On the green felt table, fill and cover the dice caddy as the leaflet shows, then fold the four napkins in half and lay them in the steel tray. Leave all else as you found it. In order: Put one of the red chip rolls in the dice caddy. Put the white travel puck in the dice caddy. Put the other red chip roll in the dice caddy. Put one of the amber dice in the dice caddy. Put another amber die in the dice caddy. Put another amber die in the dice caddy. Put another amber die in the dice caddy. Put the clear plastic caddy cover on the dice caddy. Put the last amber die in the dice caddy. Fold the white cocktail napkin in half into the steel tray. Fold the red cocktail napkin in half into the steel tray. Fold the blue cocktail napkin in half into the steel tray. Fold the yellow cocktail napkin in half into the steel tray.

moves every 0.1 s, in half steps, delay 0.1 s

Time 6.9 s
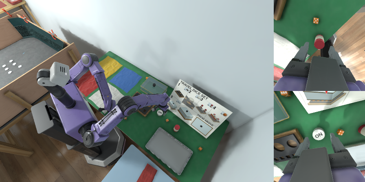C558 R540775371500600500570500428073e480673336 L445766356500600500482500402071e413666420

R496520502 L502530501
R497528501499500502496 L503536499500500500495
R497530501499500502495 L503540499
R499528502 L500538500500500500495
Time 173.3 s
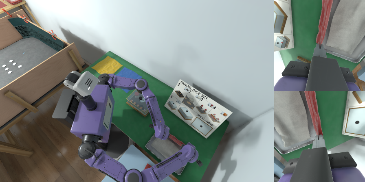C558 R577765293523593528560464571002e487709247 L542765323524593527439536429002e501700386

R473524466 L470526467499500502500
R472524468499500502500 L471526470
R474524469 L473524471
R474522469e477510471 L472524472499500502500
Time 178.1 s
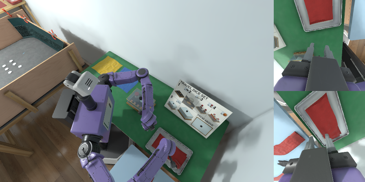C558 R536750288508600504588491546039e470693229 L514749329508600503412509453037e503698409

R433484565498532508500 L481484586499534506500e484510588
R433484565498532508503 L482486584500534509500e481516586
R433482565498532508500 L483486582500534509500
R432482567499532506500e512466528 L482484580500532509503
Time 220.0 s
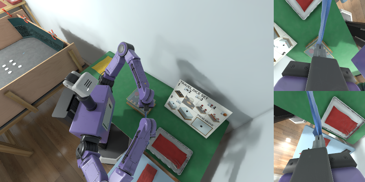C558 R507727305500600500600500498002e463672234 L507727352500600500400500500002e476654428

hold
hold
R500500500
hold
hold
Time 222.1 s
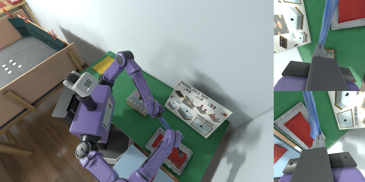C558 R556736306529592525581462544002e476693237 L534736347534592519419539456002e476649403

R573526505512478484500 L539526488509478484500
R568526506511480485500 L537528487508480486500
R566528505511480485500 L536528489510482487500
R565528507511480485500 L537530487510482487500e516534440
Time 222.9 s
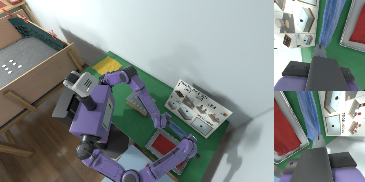C558 R581746308534582545560444557002e485706248 L549745342541582539440557444002e481659380

R556526507510484490500 L535526488510484490500e533558470
R545520505508488491500 L527520490508488493500e528552475
R532514504506492494500 L518516492506490494500e521540484
R517508503503496495500 L509508496
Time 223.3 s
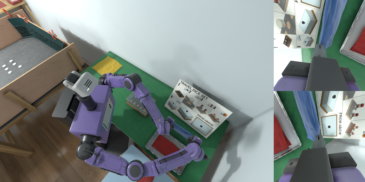C558 R590750309534577554551437558002e490711259 L555750340541577548449563442002e487669374

hold
hold
hold
hold
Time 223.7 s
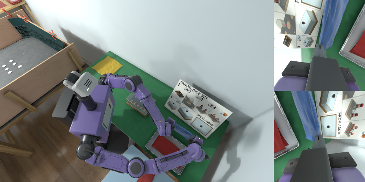C558 R592751310534576555549436558002e491712262 L556751339541577549451564441002e488672373

hold
hold
hold
hold
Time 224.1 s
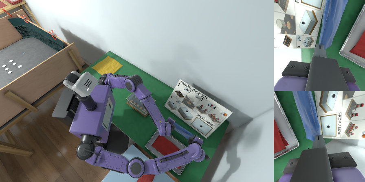C558 R592751310534576555549436558002e491712262 L556751339541577549451564441002e488672373

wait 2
R498504496498500499500 L498506499
R494512494497498501500 L495514497501498503500e510514503
R490522490496498502500 L489524491498500503500e517520510
R486530488494500506500 L484532488494500506500e522522517
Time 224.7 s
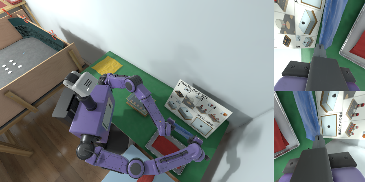C558 R591752309534577554549436559002e490712261 L556752339541577549451564441002e488672373

R481532480492502507500 L479534481492500507500e522524517
R475530472488500509500 L473532475490500510500e519522511
R470526464487500511500 L470526467490500510500e511518504
R467524461487500511500 L466522462487500511500
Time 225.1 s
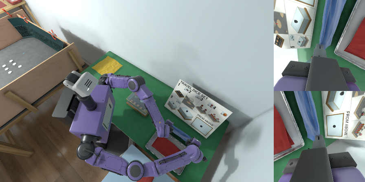C558 R588757306531580551552441562002e489714258 L552757336538581546448559438002e492677375

R468520459488500509500 L464522461487500511500
R468520459488500509500 L464520461488500509500
R467518461489500507500 L466520462491500508500
R469520462491500508500 L468520463491498508500
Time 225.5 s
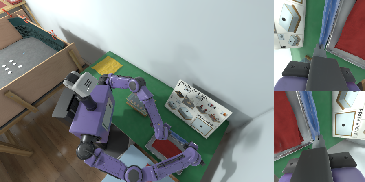C558 R582761299526586545555449566002e487714252 L546761329533586539444551434002e493678375

R471520463492500507500e485508470 L468520463493500508500
R471522463492500507500 L469522466493500508500e506522494
R471522465493500505500 L470524467494500506500e511528497
R473520466494500506500 L472522468494500506500e509526496
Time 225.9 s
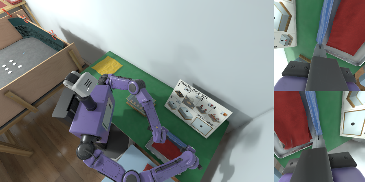C558 R577765292522589540557455569002e484715247 L541765322529589535442545432002e493681372

R473522466495500504500 L471522470495500504500e503522486
R473524466495500504500 L471524470495500504500e502524488
R475522467495500501500 L473522471e505530491
R476520470495500504500 L473522471496500502500e505530491
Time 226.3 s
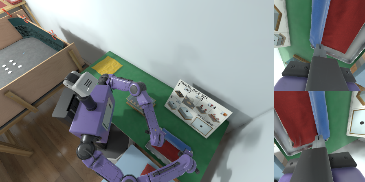C558 R572769286519591537559459570002e481715241 L536769317526591532441541430002e494685371

R477520471496500502500 L475522472496500502500e505530491
R477520471496500502500 L476520473496500502500e505530491
R477518471496500502500 L475520474497500505500e503530490
R479516472496500502500 L475518474
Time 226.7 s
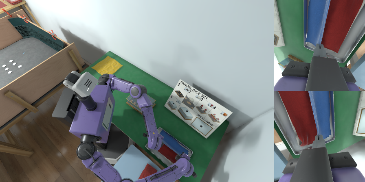C558 R567773281518592535559462571002e478716237 L532773311525592529441538429002e495691369

R478516474496500502500 L477516475498500503500
R480516475496500502500 L477516475e495520488
R482516476 L478516478497500501500e499522490
R482514478 L480514479e500526488
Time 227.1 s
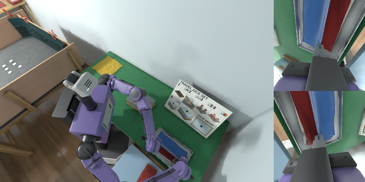C558 R563776276516593533560464572002e474717234 L528776307523593528440536429002e494695366

R484512479 L483514481e498524492
R486510480 L484512484e499526490
R490508485 L486510488e498518492
R493506489 L489506491e500518496
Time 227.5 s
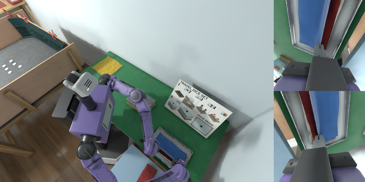C558 R560779273516593533560465572002e472718231 L525779303523593527440536428002e494699365

L496504495e500512500
Le501508503
hold
hold
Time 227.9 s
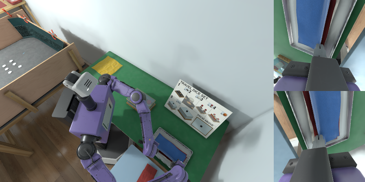C558 R559779272516593533560465572002e471718230 L523780302523593527440536428002e494702364

R501498498500500500516 L499498502502500501516
L499496502
R503496499
R500494500 L500494500500502500500
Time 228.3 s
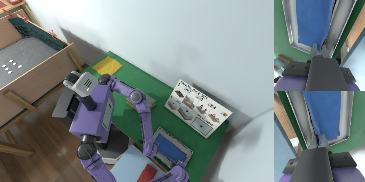C558 R559779271515593533560465572018e471718230 L523779302523593528440536429018e494702364

R499494502 L500494500
R498492499498502499500 L498492499
R498490499 L498490499
R498488496 L497488498499500502500
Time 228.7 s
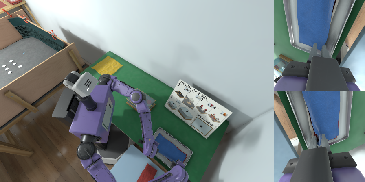C558 R559778271516593532560465572018e470717229 L523778302523593527439536429018e494701364

R497484498499500502500 L496484495
R496480495 L496480495496500502500
R494474494496498502500 L495474493496500502500
R492470493495500504503 L494468494495498504503
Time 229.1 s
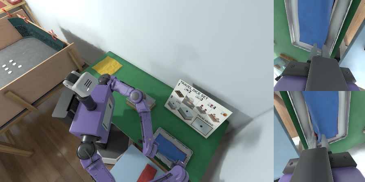C558 R558775270515594532561466572018e470716229 L522775301522594526439534429018e494699365

R494458494494500506500 L492460493494500506500
R494450494492500507505e509480505 L494452494492500507505
R496440495489500507500 L496440495491500508500
R494434499486502508504 L497434498488500509504e510472527
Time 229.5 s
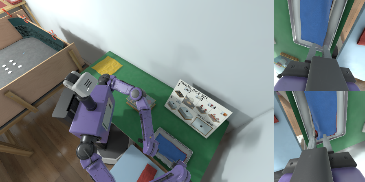C558 R557768269512595528562471573026e470712229 L521768299518596522438529427026e494695366

R492434502484504507500 L494434506487502511500e515472538
R484438507484508507500 L491440516489506512500e517474547
R472452516487514506500 L489452535492514509500e520472562
R460462530488522505504 L484464553493522508504e524474578
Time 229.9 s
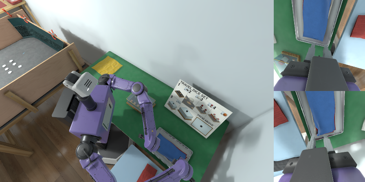C558 R555756270509598518565481573030e472706230 L520756301512598515435519427030e497690373

R448476539491528504500 L481476570494528506500e525478593
R441480547492532502500 L478482579494530506500e523486601
R437486549494532503500 L479486585496532507500e519494603
R436486551493534505503 L479486585498532508503e514498600
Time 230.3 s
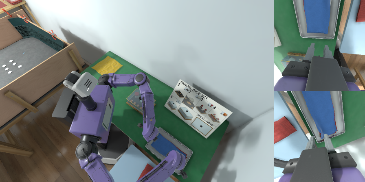C558 R546751277510599511578486562034e469701228 L517751313511599508422514439034e501686388

R436486551493534505500 L480486583498534508500e507500596
R435486553493534505500 L481488581498534508500e502506593
R433486554494532506500 L482486580498534508500e498510593
R431484557496532507504 L481486577498534508504e494512587
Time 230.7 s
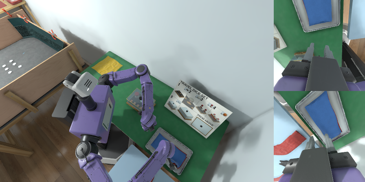C558 R534749286509600504589490544037e467697227 L513749328509600504411510456037e503686407

R432484558498534508500 L481486577499534506500e489514584
R432486558498534508500 L482488575501532507500e486514582
R431486560498534508500 L483488573500532509500
R430486562498532508503 L484486572500532509503
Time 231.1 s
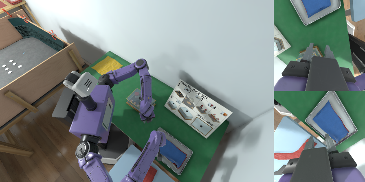C558 R522746296505600501597495525041e468691229 L510746342506600501403506475041e501688423

R434486559501532507500 L485488567500532509500
R440486558501528507500e510472522 L485488563501530507500
R451488546501524505500 L488490549501524505500
R465492533500516504500 L494492535501518503500
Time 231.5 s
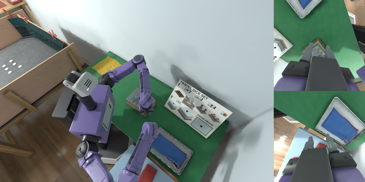C558 R510744307501600499600499506044e469684233 L507743354501600500400501495044e497690435

R481496517501510503500 L497496517501510503500
hold
hold
R500500500 L500500500
